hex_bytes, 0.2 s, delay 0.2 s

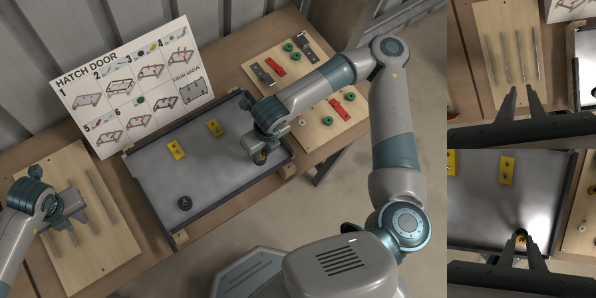R 110 1090 419, 0 100 0, 84 0 54, 25. L -385 1033 206, 0 100 0, 84 0 54, 26. Base. Camera 1169, 0 93 37, 100 0 0

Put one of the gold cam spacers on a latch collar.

80880383E800800800E16800800800800800800CC7800800800
